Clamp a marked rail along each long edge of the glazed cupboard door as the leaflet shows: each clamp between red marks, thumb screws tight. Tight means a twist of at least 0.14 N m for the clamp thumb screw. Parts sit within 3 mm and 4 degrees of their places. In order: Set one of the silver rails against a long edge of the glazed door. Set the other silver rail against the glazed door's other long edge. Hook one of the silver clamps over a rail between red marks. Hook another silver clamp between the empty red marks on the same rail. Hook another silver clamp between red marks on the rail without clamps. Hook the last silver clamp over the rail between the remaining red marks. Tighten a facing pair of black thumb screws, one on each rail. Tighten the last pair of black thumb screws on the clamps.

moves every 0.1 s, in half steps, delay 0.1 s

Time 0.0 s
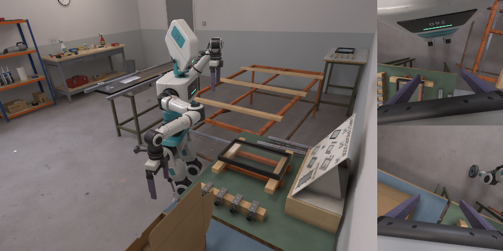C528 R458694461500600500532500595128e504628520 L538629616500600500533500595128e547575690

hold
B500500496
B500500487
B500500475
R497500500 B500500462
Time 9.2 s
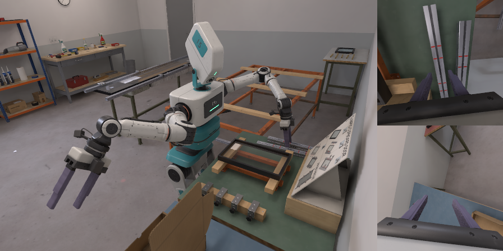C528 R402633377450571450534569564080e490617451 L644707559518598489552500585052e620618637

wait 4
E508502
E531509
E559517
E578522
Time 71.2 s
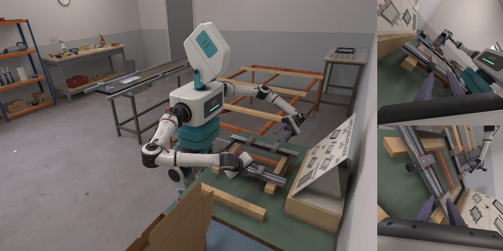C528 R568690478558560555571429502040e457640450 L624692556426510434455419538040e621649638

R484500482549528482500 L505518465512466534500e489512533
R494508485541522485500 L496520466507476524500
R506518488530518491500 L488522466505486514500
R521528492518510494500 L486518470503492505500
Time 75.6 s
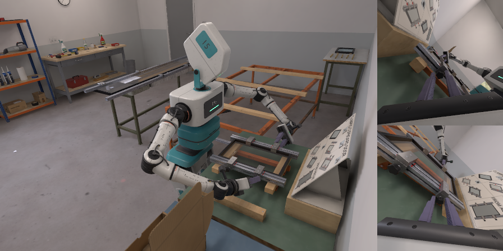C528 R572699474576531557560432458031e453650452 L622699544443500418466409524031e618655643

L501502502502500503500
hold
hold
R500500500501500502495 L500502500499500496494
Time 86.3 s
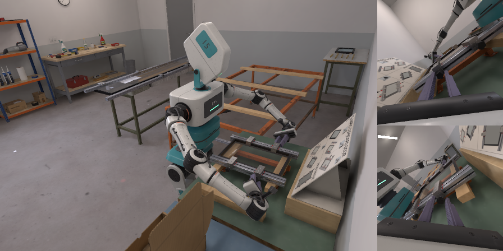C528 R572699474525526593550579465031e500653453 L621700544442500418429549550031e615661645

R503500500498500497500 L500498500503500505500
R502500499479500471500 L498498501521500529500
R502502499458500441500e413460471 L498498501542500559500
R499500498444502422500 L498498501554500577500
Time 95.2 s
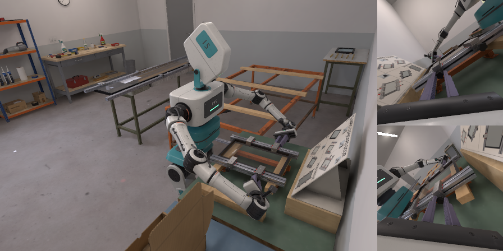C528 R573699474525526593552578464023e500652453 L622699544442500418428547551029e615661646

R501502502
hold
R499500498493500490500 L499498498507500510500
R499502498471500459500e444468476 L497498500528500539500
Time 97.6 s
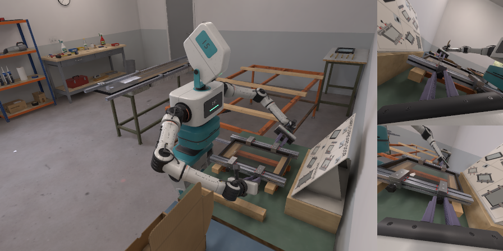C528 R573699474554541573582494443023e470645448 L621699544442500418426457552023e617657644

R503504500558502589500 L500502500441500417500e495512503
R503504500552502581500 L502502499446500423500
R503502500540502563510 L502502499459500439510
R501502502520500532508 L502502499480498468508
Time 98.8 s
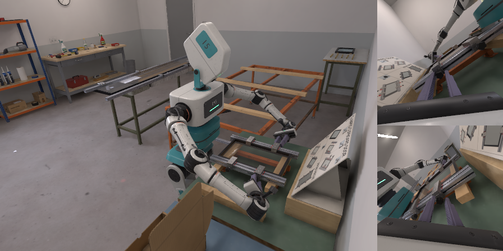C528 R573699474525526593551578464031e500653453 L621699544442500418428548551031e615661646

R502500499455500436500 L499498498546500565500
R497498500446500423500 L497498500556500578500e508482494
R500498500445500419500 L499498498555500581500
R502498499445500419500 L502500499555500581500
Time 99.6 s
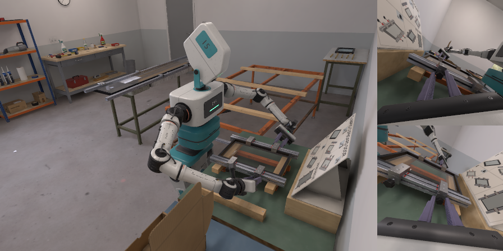C528 R573699475568537563573455448031e459646450 L621699544442500418434441547031e617657644

L500500500
hold
R500500500502500503500 L500500500497500495500
R500504500516500523500 L500502500479500471500e500500497
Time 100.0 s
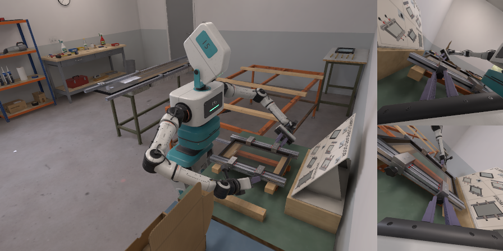C528 R573699474571536561569447451022e457647450 L621699544442500418433442547022e617657644

R500506500534500547500 L498506501459500443500
R500510500539500555500 L500508500456500438500
R500512500535500553500 L498512501463500445500
R502514499531500547500 L500512500472500454500
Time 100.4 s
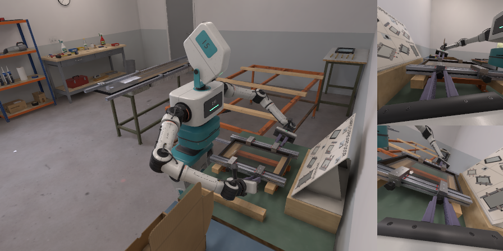C528 R573699475556541572581488443022e468646448 L621699544442499418419489557022e616659644

R502514499525502541500 L500512500477500460500
R502514499518502536500 L500514500481500467500
R502514499515502531500 L500514500485500472500
R502514499509502520500 L498514501491500480500
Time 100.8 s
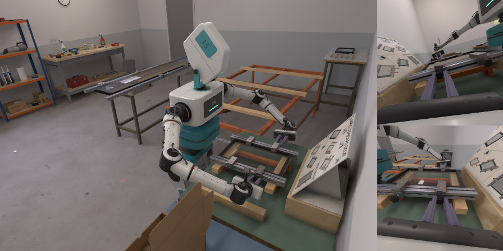C528 R573699475546540579581518444022e477646448 L621699544442498418419519556022e616661644

L498514501
hold
R502514499499502506500
hold
R502514499498502504500 L498514501504500499500
R502510499490502493500 L498510501511500509500e504486502
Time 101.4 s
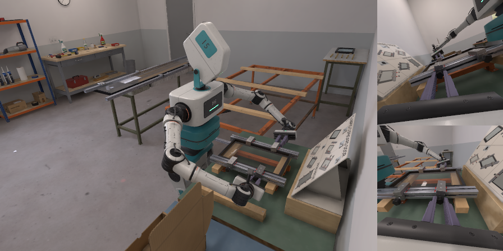C528 R573699475545539580580521445022e478646448 L622699544443498418420523555022e615661645

R502506499483502483510 L498504501519502521510e506484501
R502504499485500486509e482488498 L498504501517502517509
L498502501
R500500500497500500500
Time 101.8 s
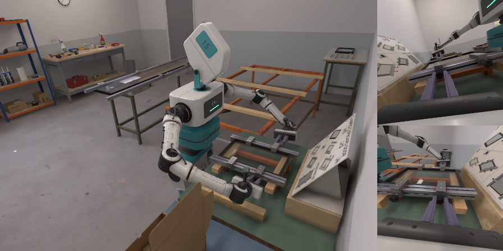C528 R573699474549541577581510443022e474645448 L621699544442500418419510557026e616660645

hold
hold
hold
hold
hold
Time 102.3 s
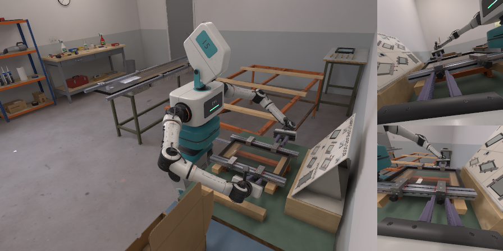C528 R573699474549542576581509443031e474645448 L621699544442500418419509558031e616659645

R494500492493500505509 L509498513500500500508
R487498485486498508500 L513496525502500503500
R471496486478498503500 L504496534509500513500
R455498495471500494500 L489496537517500524500
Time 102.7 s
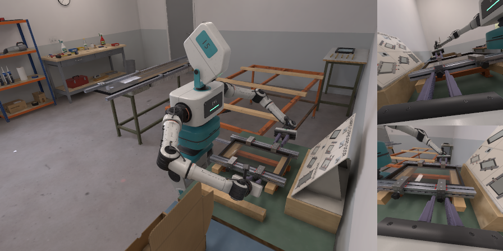C528 R571699472547549573582507443031e473643447 L623699547442500418418506557031e616659646

R440500516469500478500 L467496540527500538500
R429500538469500463500 L450498540533500550500
R424500549469500456500 L443500541538500557500
R425498553469498453500 L441502542542500559500
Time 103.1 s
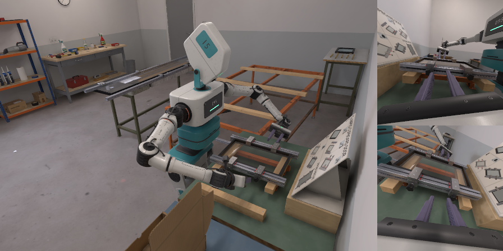C528 R555699478561554558578472444040e444639454 L614698557443500418424462553039e612654658

R425498553470498455500 L440502543542500559500e481470546
R429498553472498456500 L440500543540500560500
R453500551483492463500 L445500539538500557500
R478502548498486470500 L449500536534502552500
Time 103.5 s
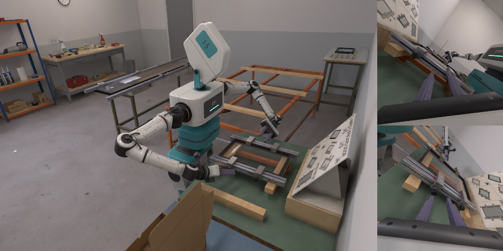C528 R541699490576543550565439454040e425635466 L601698566443500418451420534039e607648668

R500504534507486478500 L457502518528502539500
R509504523509488489500 L461504501517502524500
R506502513 L471506486508500511500
R502502503502496499500 L481506479
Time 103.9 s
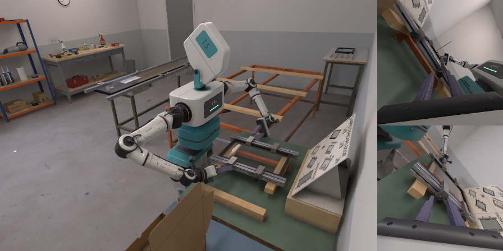C528 R542699495575532557561434456040e427636464 L593699568443500418469408522039e605647671

L490502485
L497500495500502500500
hold
hold
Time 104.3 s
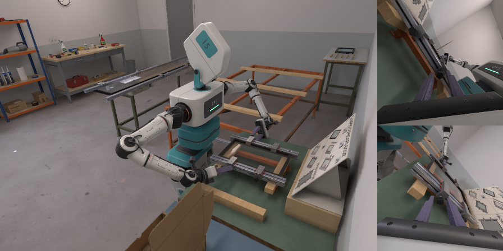C528 R542699495575532558562434457040e428637463 L591699566442500418469407521039e606648670

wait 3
R502498499500500500491 L502502499500500500492
R502498499500500500478 L502502499500500500479
hold
hold
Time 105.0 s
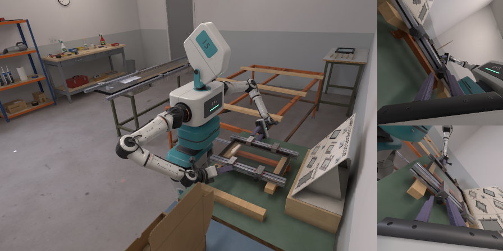C528 R542699495575532558562434457040e429637463 L591699566442500418469407522033e606648670

hold
hold
L500500500500500500494
R500500500503500505494 L500500500497500495500
R502500499519500526500 L500500500481500474500
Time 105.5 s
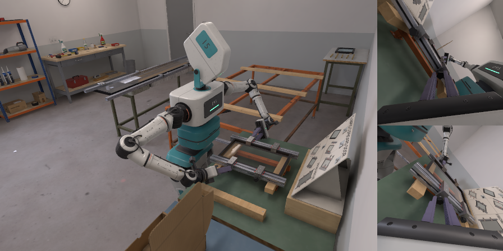C528 R542699495575532558562434457023e429637463 L591699566442500418469407522023e606648670

R502502499533500550500 L500502500465500451500
R500502500541500561500 L500502500457500440500
R500502500551502572500 L502502499451500427500e500500500
R500502500559502583500 L502500499443500416500
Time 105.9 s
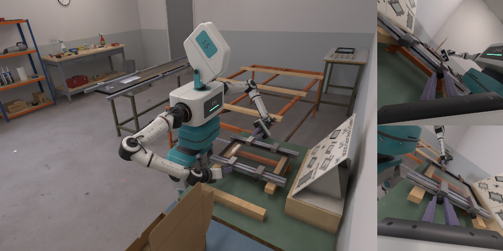C528 R542699495563540566577467446023e433638460 L591699566442500418444428540023e605649670

R500502500564502590500 L502502499438500409500
R500502500563500592500e598516462 L500502500437500408500
R500502500564500594500 L500502500437498408500
R500500500559500590510 L501502502439500411510
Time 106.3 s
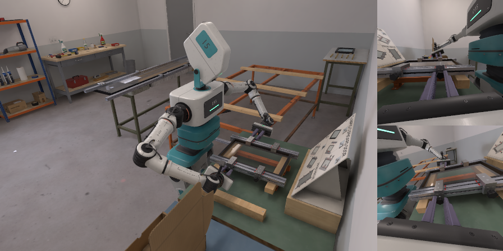C528 R542699495537537586574545449023e451641451 L591699565442500418418500558023e605650671

R500500500537502559508e559512490 L501502502461500442508
L500502500487500478500
hold
R500500500500500500500
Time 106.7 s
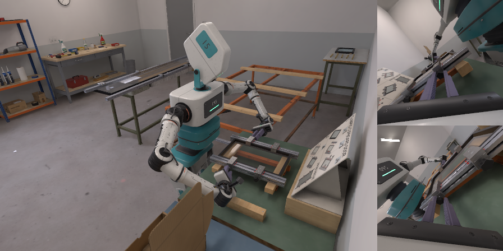C528 R542699495523523595544584469024e465644448 L591699566442500418429550550028e604651672

L500500500500500500500
R500500500497500495500 L500500500502500503500
R498500501475500464500 L500500500525500536500e505492497
R498498501449500428500 L498500501551500572500
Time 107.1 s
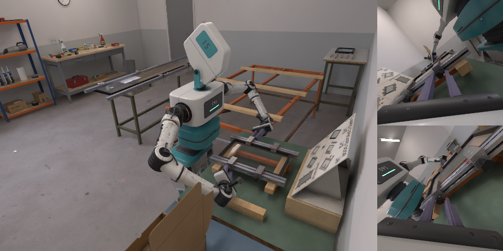C528 R542699495524523594546583468031e464644448 L591699566442500418429549550031e604651672

R497498500436500410500 L498498501561500589500
R498500501437500408500 L498500501563500592500
R500500500438500409500 L502500499565500591500
R502500499439500411500 L500500500564500590500e507490495
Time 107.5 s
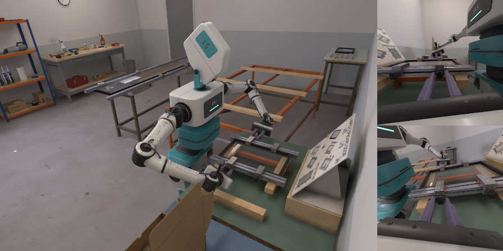C528 R542699496544541580579523444031e445640454 L591699566442500418420478556031e605650671

R500500500444500422500 L500500500554498579500
R500502500453500433500 L499500498546498568500
R502500499458500441487 L500500500543500560487
R499500498471500459500 L502500499530500542500
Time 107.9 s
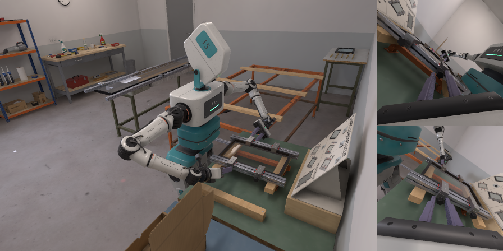C528 R542699496569537562572453449031e430637461 L591699566443500418453418533031e606648670

R499500498487498482500
L500500500502500503500
hold
L500500500500500500494
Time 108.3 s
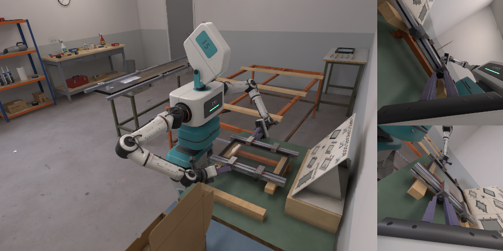C528 R542699495575532558562434457023e428637463 L591699566443500418470407521023e606648670

R500500500500500500494 L500500500499500498500
R500502500513500518500 L500500500487500482500
R500502500530500542500 L500500500470500458500
R500500500539500555500 L500502500459500443500
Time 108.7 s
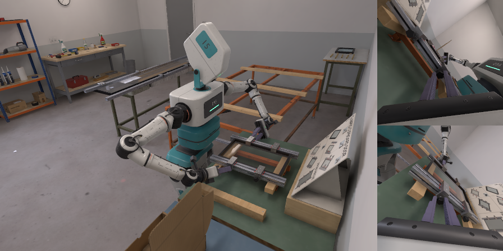C528 R542699495572535561568444452023e429637462 L591699566443500418461412528023e606648670

R500502500547500567500 L500502500454500432500e500500500
R500502500556502578500 L500502500446500421500
R500502500560502588500e580512458 L500502500440500412500
R500500500562502594500 L500502500438500409500
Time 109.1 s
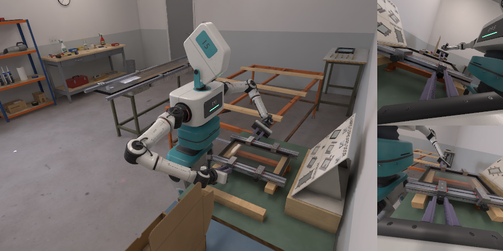C528 R542699496546541579581516444023e443640454 L591699566443499418422470555023e605649671

R500500500563500595500 L500502500437500408500
R500500500564502594500 L500502500436500406500
R502500499549502573510e576518486 L500502500451500424510
R502500499522500534508 L500502500476500463508
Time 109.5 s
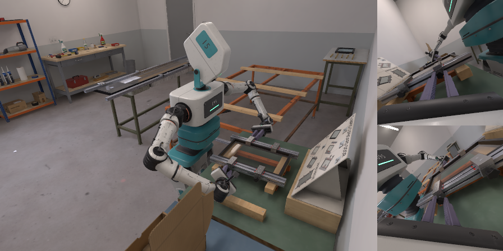C528 R542699496525526593551578464023e459643449 L591699566442499418425541552023e604651671

R500500500
R500500500500502500500
L500498500503500500500
R500500500
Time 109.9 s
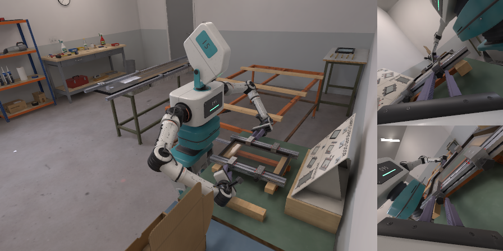C528 R542699495523523595544584469031e464644448 L591700566442500418429551550031e604651672

R500500500485500479500 L500498500515500521500
R500500500458500441500 L500500500542500559500e505492497
R500500500440500415500 L498500501557500584500
R500500500435500409500 L498498501563500592500
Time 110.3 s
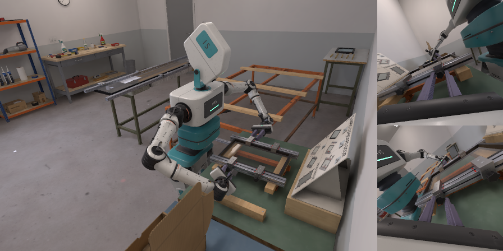C528 R542699496535536586570551450031e452641451 L591699566442500418418507557031e605650671

R500502500438500409500 L500500500565500591500
R500500500438500409500 L502500499564500590500e507490495
R500500500441500417500 L500500500557500584500
R502500499449500428500 L500498500550500575500
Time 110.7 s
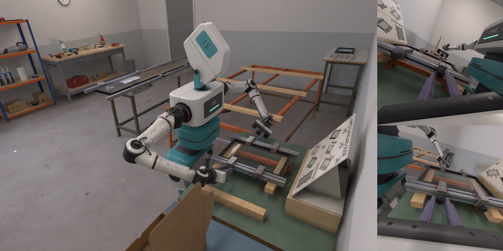C528 R542699496559541569580481443031e437639457 L591699566442500418435439546031e605649671

R500500497455500436500 L500500500546500565500
R499500498464498449487 L502500499536500551487
R500500500481498474500 L500500500519498526500
R500500500
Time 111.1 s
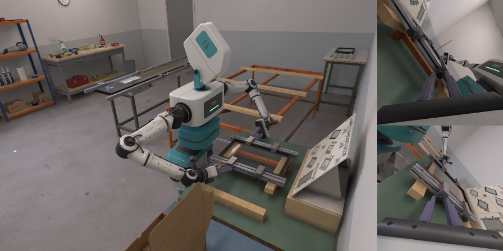C528 R542699495575532558562435456031e429636463 L591699566442500418469408522031e606648670

R500500500
hold
hold
R500500500508500511494 L500500500492502489500
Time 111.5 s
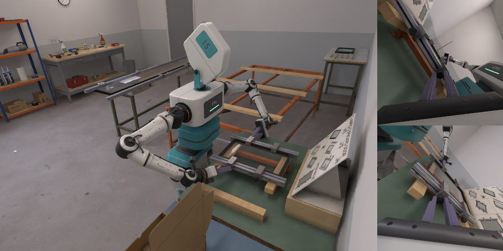C528 R542699495575532558562434457023e429636463 L591699566443500418470407521023e606648671

R500500500524500534500 L500500500475502464494
R500502500537500552500 L500502500463500445500
R500502500544500565500 L500502500456500435500e498502501
R500502500552500576500 L500502500448500424500
